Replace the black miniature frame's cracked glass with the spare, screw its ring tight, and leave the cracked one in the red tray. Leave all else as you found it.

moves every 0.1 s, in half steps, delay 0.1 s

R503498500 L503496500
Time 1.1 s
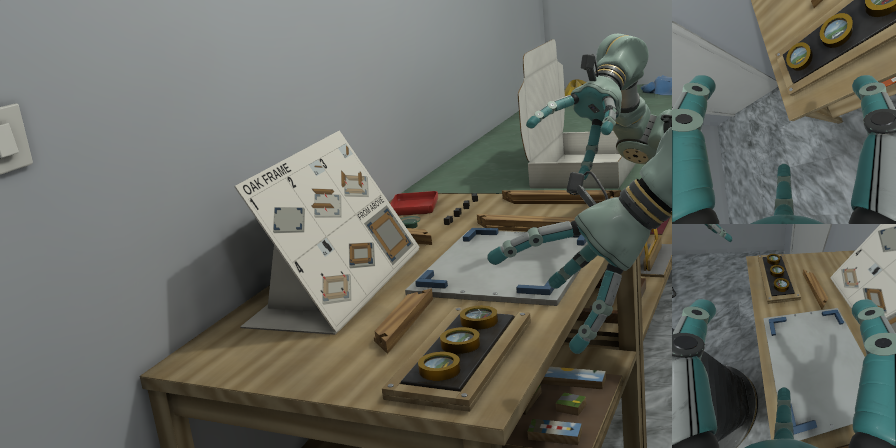C517 R598589625440551438450537578142t500418647i571541647m429541647e656610703 L554606500427566519541519589142t500582647i571459647m429459647e630609443

hold
L503496503
L501498504498504501500
L499500508497506503500
L499500511496510501500e491508505
L499500514494512502500e487508509
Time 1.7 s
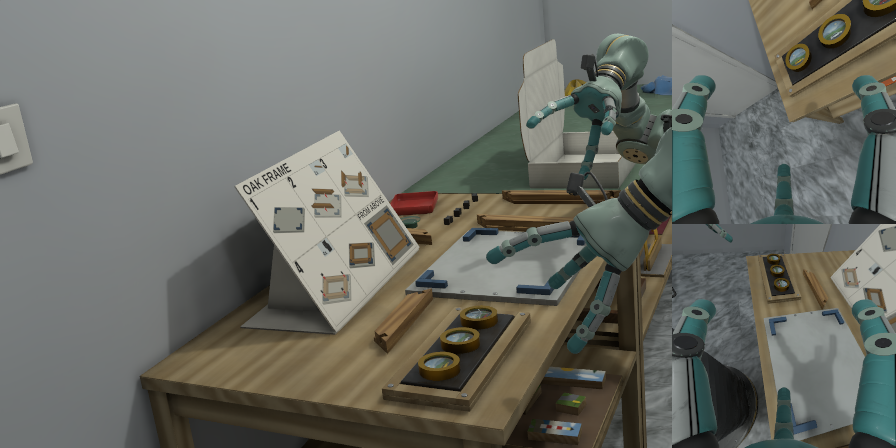C517 R598589625441551438450537578142t500418647i571541647m429541647e656610703 L553607500427566520543520588142t500582647i571459647m429459647e630609443

L497502518494514502500e484512509
L497504521493516504500e484512512
L497504527493520504500e479512513
L495500531488522505500e475512514
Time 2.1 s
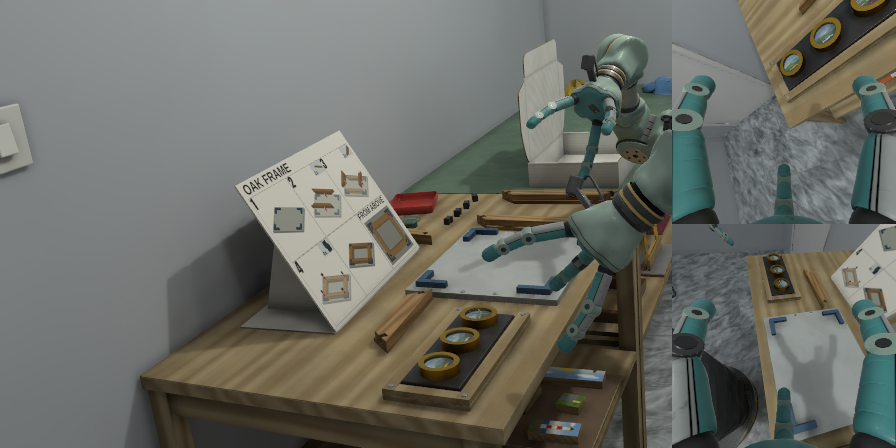C517 R598589625441551438450537578142t500418647i571541647m429541647e656610703 L552608504428566524550524583142t500582647i571459647m429459647e628611444

L493502535488526505500e472514516
L492500539488528508500e469514522
L493500543487530509500e469516519
L492498549485534510500e464516523
